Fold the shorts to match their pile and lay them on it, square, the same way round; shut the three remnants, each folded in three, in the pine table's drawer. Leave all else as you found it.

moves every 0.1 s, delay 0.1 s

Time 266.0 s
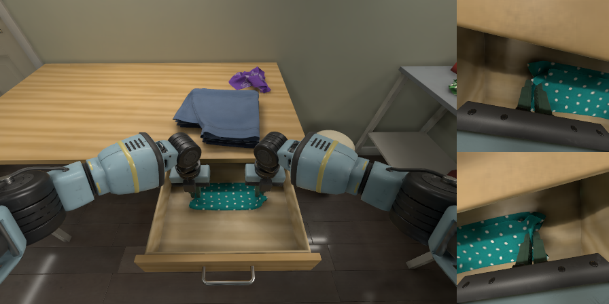C547 R525652341496600500600504500004e582578291 L475652341503600500600497499008e418578291 E500547

L499502500500499502500
hold
L498501500500500501500
hold
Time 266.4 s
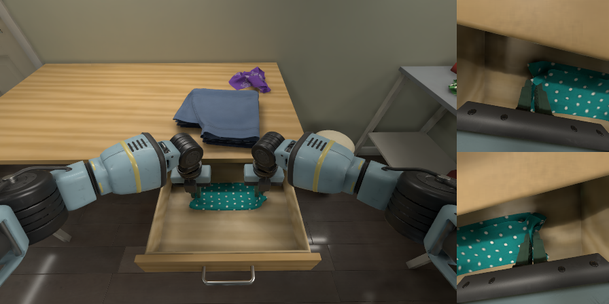C547 R525652342498600500600502500004e581578291 L475652342502600500600498500008e418578291 E500547

R502501500500500499510 L498502500500500500504
R504501500500500499507 L496501500
R507501500500500499519 L494501500499500501514
R506499500 L494500500
R506499500500500500516 L494500500500500501511
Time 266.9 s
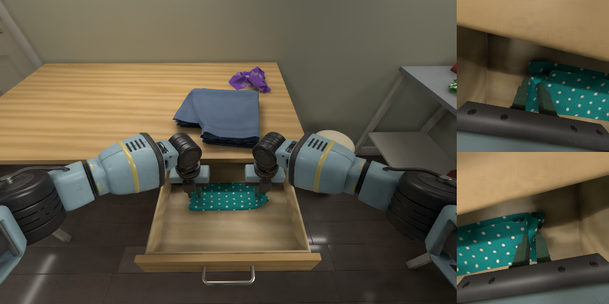C547 R526653342499600500600501500019e582578291 L473652342502600500600498500023e417578291 E500547

R505499500500500499500 L493500500
R506499500500500499512 L494500499500500501512
R506499500 L494500499
R506498500 L495498500
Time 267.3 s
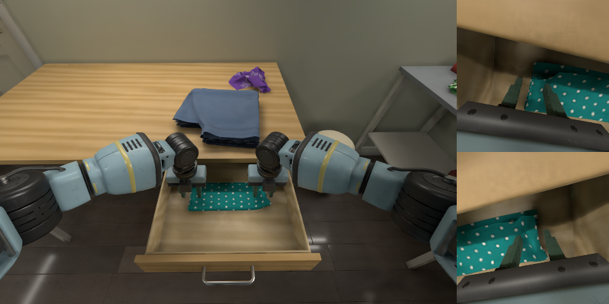C547 R529652341500600500600500500047e584578290 L471652342500600500600500500047e416577291 E500547

R504494500 L496494500
R503490500 L497490500
R501493500
L500497500
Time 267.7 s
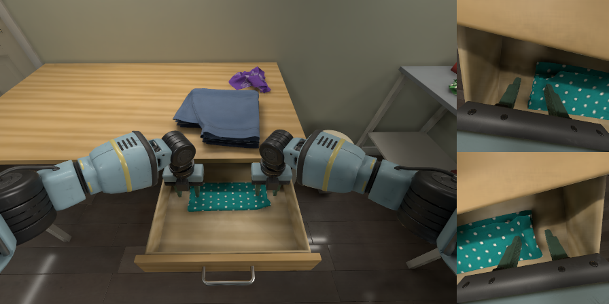C547 R531650341500600500600500500047e586576290 L469650341500600500600500500047e414576290 E500547

hold
R500500500
R500498500 L500499500
R500490499 L501491500
